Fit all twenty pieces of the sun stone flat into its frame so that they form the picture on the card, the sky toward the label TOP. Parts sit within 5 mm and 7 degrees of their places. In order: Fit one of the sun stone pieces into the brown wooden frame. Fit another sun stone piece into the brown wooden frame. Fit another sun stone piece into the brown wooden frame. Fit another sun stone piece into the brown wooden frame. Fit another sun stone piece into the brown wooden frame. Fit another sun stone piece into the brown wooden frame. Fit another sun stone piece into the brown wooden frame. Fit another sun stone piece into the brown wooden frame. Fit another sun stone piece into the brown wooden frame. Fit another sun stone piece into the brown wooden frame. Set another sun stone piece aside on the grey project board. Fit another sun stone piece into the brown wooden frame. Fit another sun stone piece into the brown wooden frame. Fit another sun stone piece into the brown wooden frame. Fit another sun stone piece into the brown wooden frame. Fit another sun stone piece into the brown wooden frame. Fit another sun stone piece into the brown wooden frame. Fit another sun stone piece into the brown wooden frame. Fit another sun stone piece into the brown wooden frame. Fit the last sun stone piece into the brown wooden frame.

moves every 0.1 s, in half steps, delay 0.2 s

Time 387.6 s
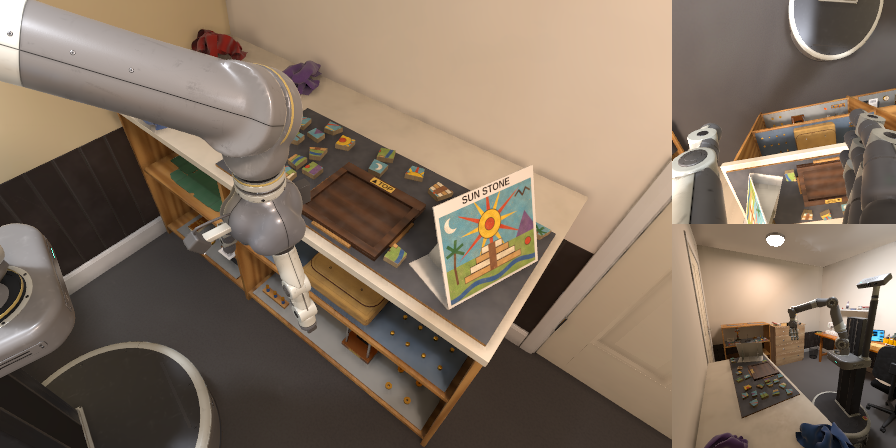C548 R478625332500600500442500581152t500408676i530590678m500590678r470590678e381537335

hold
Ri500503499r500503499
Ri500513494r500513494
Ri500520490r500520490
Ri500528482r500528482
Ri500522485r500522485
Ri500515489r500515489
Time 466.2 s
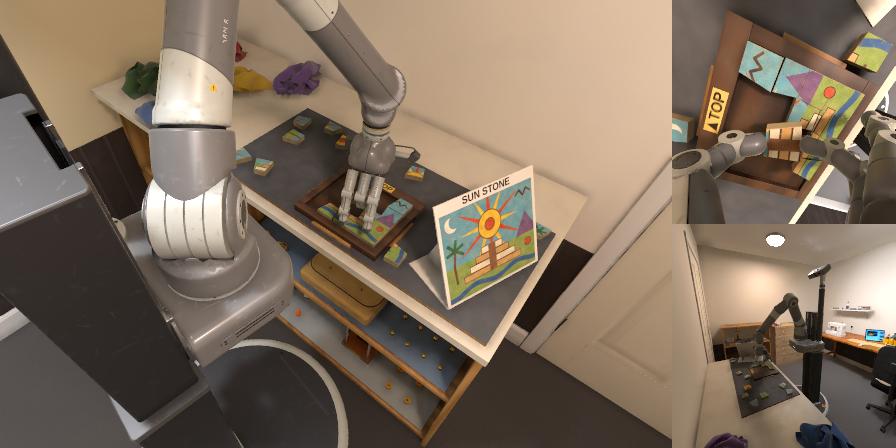C548 R521673424498600496460496409037t500468658i530601673m500528660r470594676e457532407

R492510498500512500500
R498502498
hold
hold
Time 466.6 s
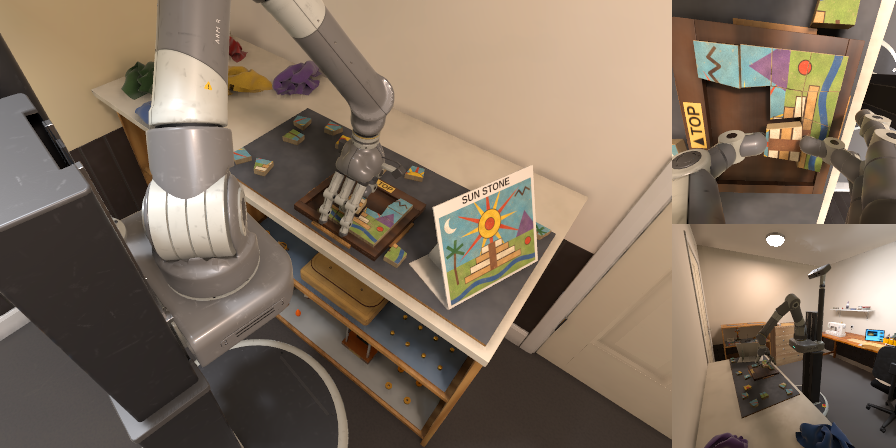C548 R516676422497600496439495421037t500468658i530596676m500528660r470594676e453534409

R500514498
R500526498
R502524498
R500514498t500503499i500499500m500495499
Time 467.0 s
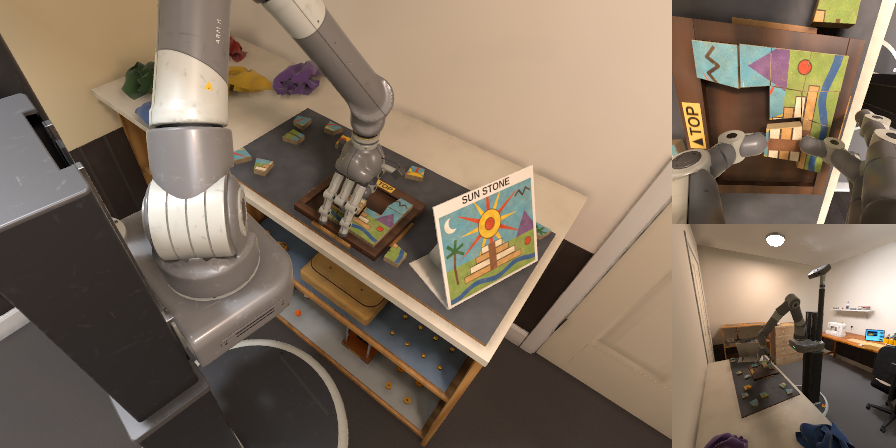C548 R516677422497600496439495421037t500468658i530596676m500528660r470594676e454535410

R500506494t500501500m500498500
R500502494500500502500t500499500i500501500m500501500
Rt500498500i500501500m500503500
R500500498t500497500m500504500
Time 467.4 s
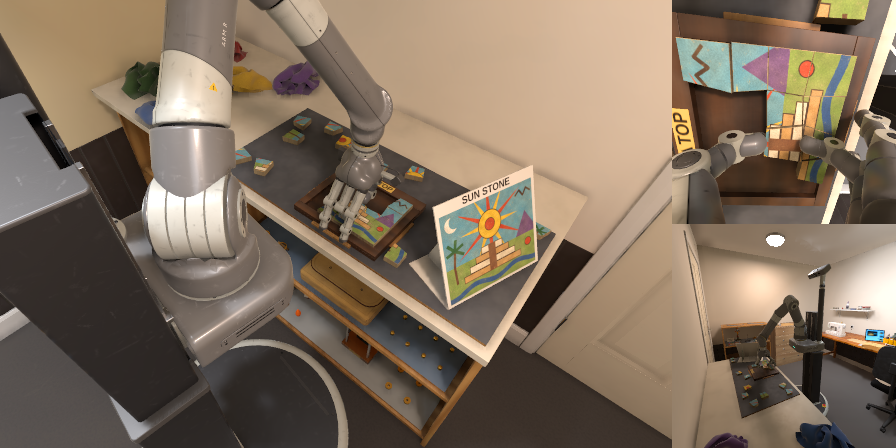C548 R516681421497600496439495421037t500468658i530595676m500528660r470594676e456537412

Rm500503500
Ri500502499m500502500r500502499
Ri500513493r500513493
Ri500517490r500516491
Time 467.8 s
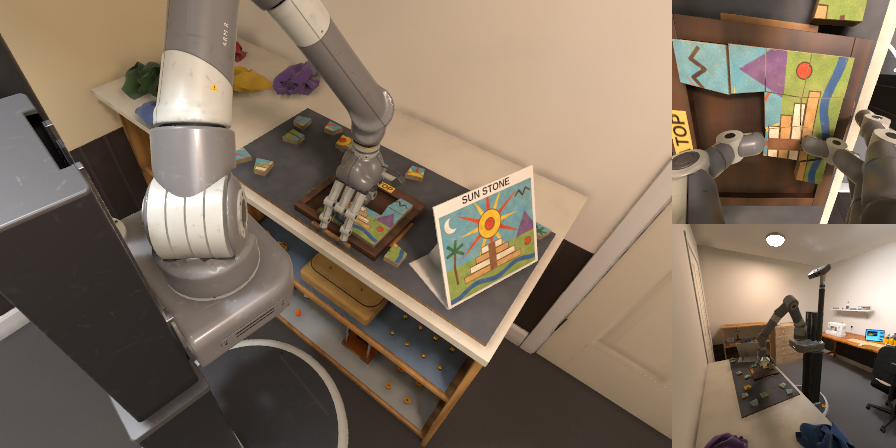C548 R516681420496600496439495421042t500466658i530596676m500531660r470594676e456537411

R500498500i500515491r500514492
R500492500i500512492r500511494
R504482502500498498500t500502500i500514489m500499500r500516489
R530464515500490498500t500504499i500508494m500496499r500511492
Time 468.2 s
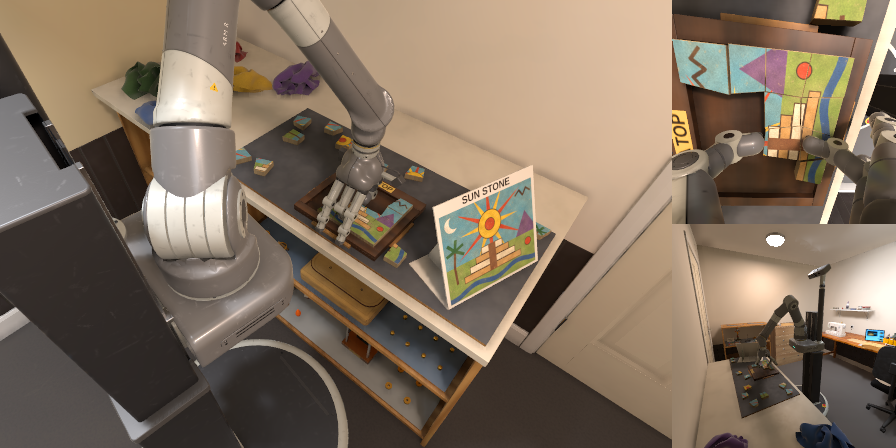C548 R516681420496600496439495421043t500465658i530611668m500532660r470608668e456537411

R559452530502478500500t500502500i500506495m500499500r500508493
R587462542502468502500i500503497m500499500
R605478549500460502500
R609486553500456504500i500502498
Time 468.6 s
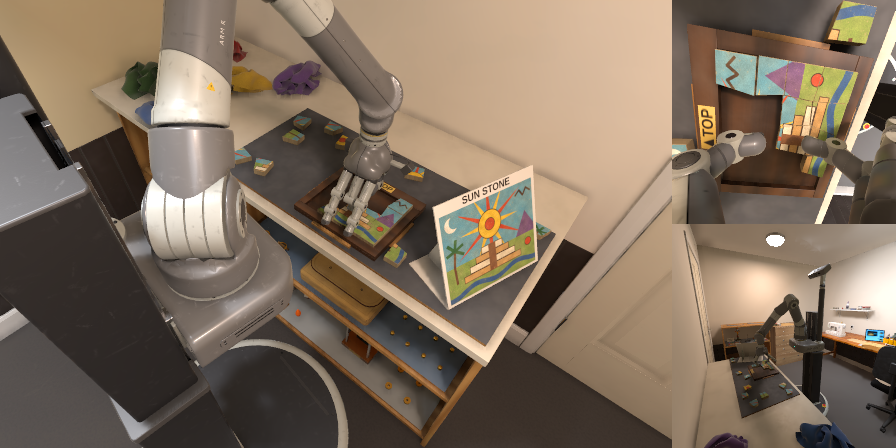C548 R523674424498600496446496416039t500467658i530622659m500530660r470622659e457534409

R609488551502454504500
R611490547502452502500i500504496
R611494545502450502500
R609498545502450502500
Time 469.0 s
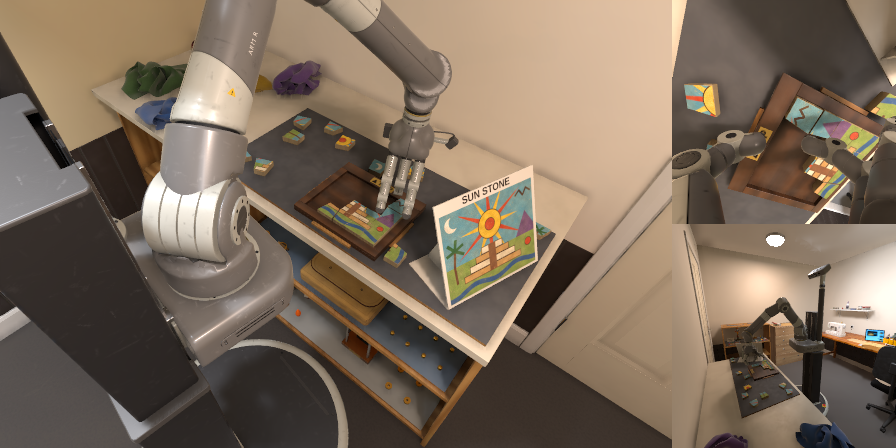C548 R547670435496600495478494403039t500467658i530622659m500530660r470624657e474542413

R609500541502448502500
R611502531502446502500
R611504521502446502500
R610506497502444502500
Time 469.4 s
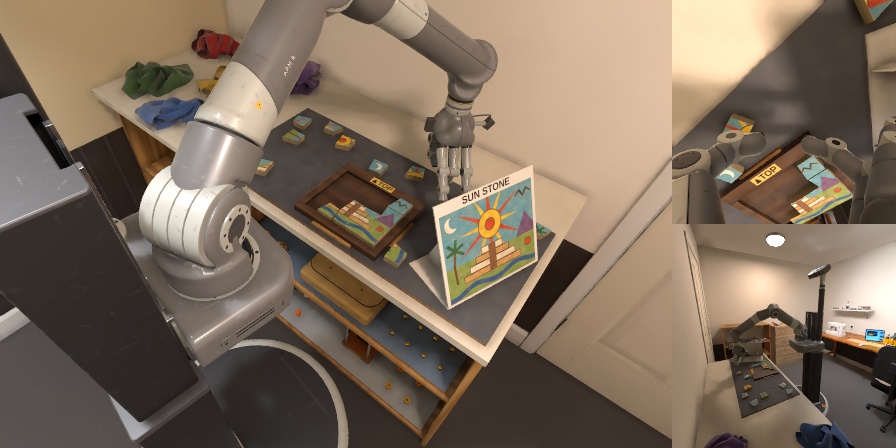C548 R571669444496600493518494402039t500467658i530622659m500530660r470624657e494554414

R605508471502444502500
R598506445502446500500i500503497
R588506426502450500500
R574508422502456500500i500504496
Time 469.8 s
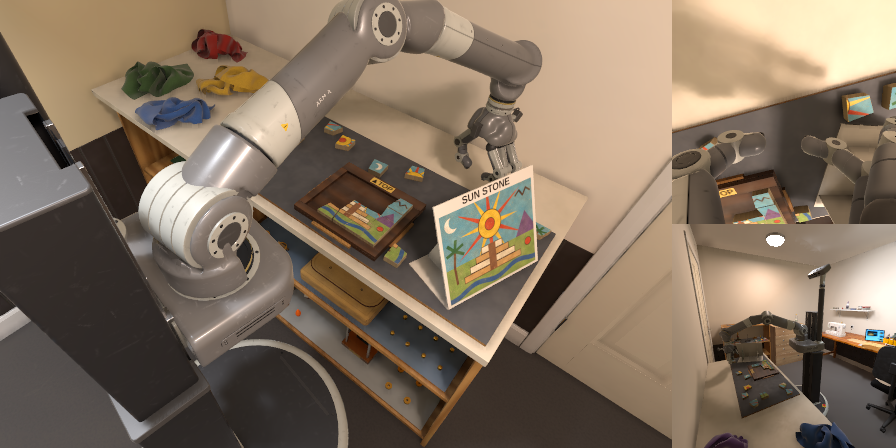C548 R596670443496599491558494418039t500467658i530622659m500530660r470624657e514569408

R560510426500464500500
R540512447500476500500i500503497
R523514469500486498500
R510510486
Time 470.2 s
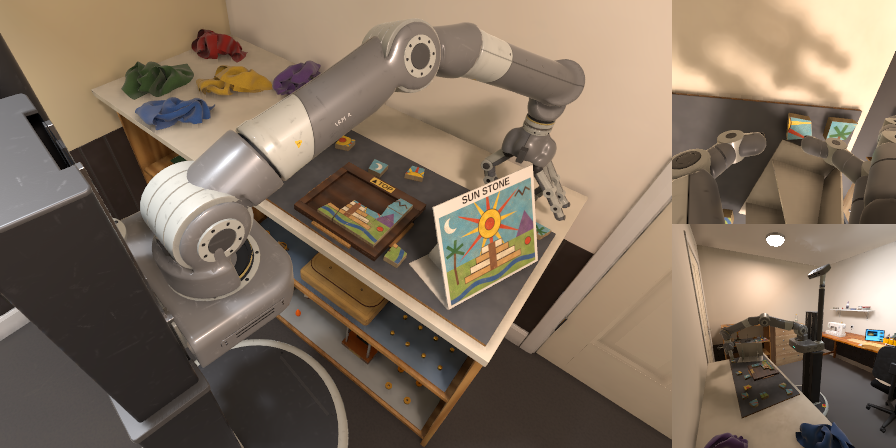C548 R613672427499599490582496443039t500467658i530621660m500530660r470624657e526574398

hold
Ri500503497
hold
R498506500
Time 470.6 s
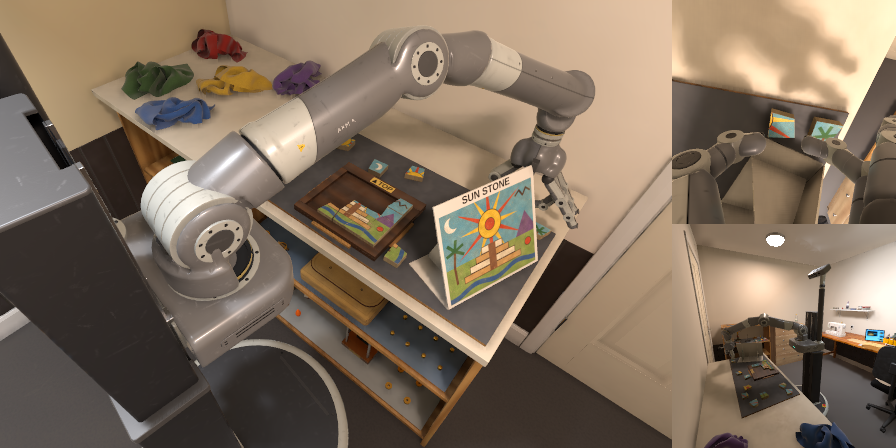C548 R616674422500600490585495448039t500467658i530620661m500530660r470625657e528575396

R498536498i500503497
R496564498500502502500t500501500i500505495
R498554500t500503499i500505496m500497499r500498502
R500522500t500504500i500506494m500497500r500501500
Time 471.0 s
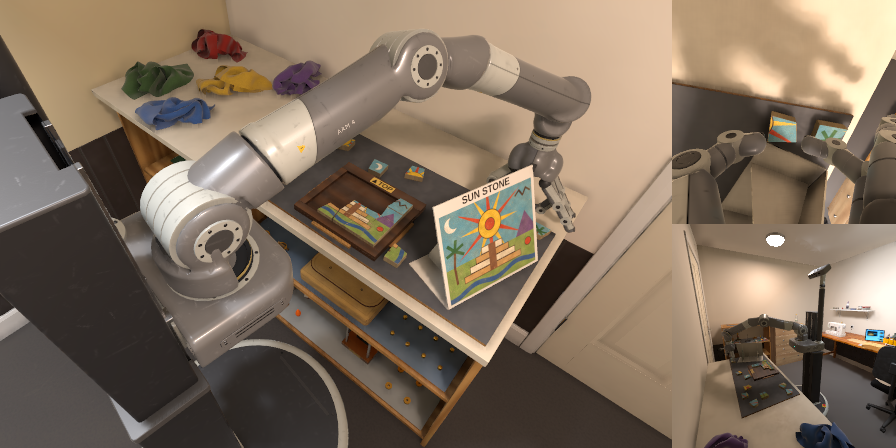C548 R615679422500599490585495448039t500467658i530619662m500530660r470625657e528576397

R500502500t500505500m500495500
Rt500504500m500495500
Rt500503500m500499500
Rt500499499i500505496m500498499r500500499
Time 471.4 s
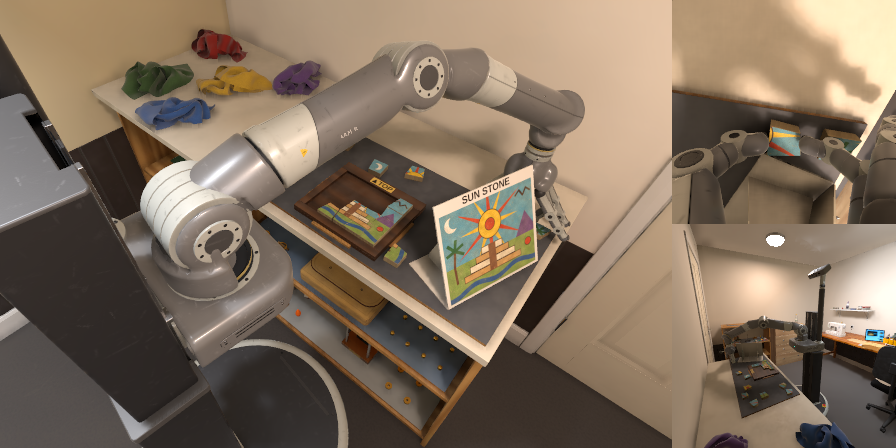C548 R615685422499600490585496447032t500471658i530620661m500527660r470624658e529580397

Rt500501498i500503498m500495498r500499501
Rt500502498i500497502m500494497r500494505
R500494500i500492506r500492506
R500486500t500504499m500494498r500491507
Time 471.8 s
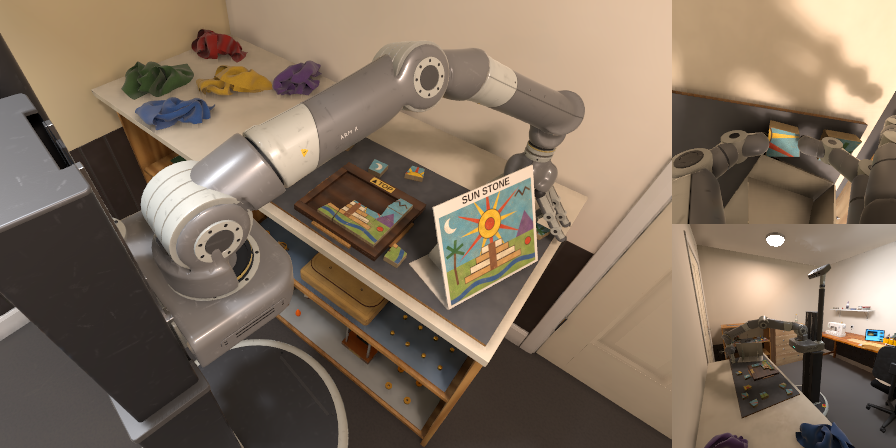C548 R615685422499600490585496447032t500471658i530622660m500526660r470621661e529580397

R500472500i500492506r500492506
R494462506i500492505r500492505
R471460533i500492505r500494504
R444466562i500492505r500495503
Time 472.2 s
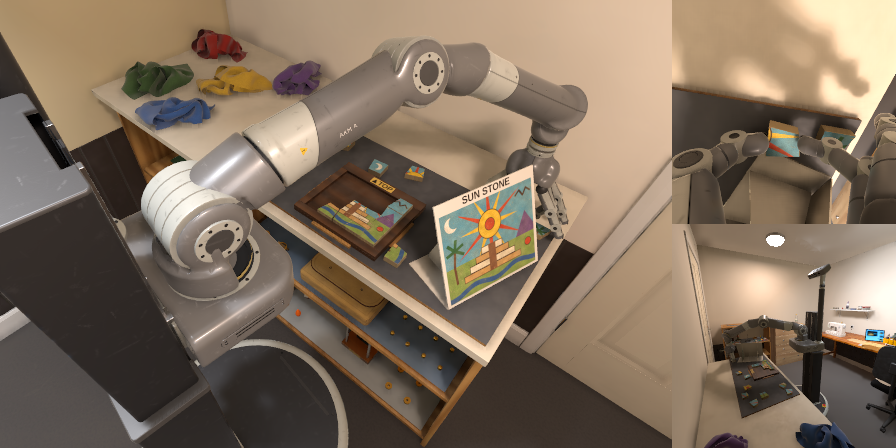C548 R615680422499600490585495447032t500471658i530612667m500526660r470611668e529578397

R420480576498498500500t500504498i500492505r500494503
R404494567498496500500i500492504r500496502
R391500543i500495502r500496502
R383500521500498500500i500497501r500495502
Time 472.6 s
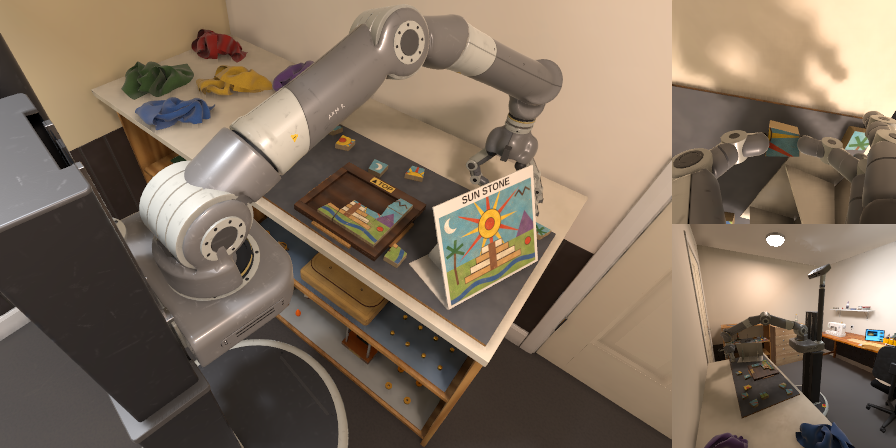C548 R601675436500599490585495448032t500471658i530602673m500526660r470603673e520570403

R380498499i500496502
R380498485
R381500475500502502500r500496502e426434498
R383500469500504502500
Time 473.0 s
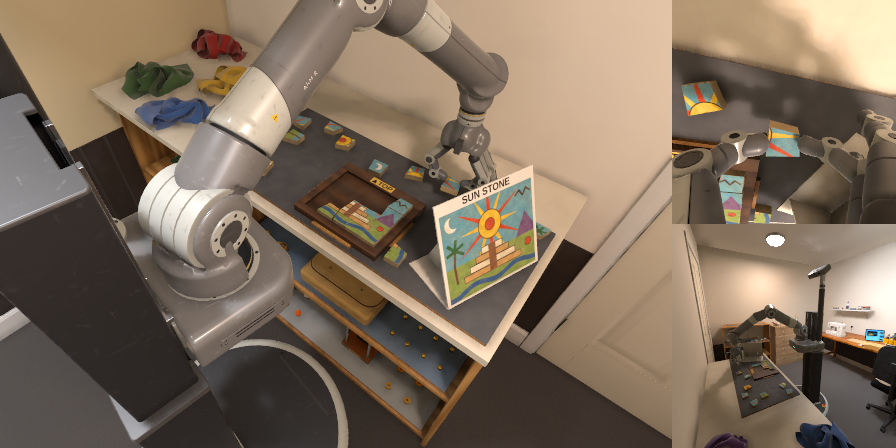C548 R575675439501600490586495449032t500471658i530597676m500526660r470598675e503554408

R383496465498506502500
R387494463498510502500
R397498463498512502500
R411502465498510502500
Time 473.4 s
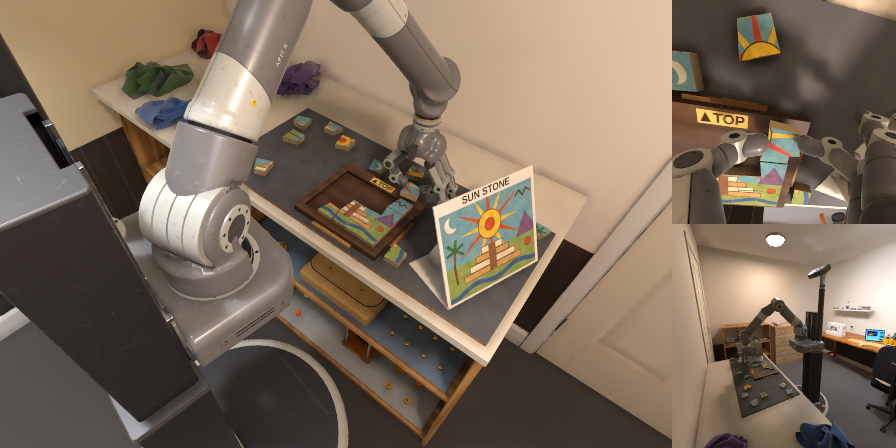C548 R546674432500600491583495445032t500471658i530595677m500526660r470595677e483536405

R437508476498508502500
R462512487
R484510496500502502500
hold
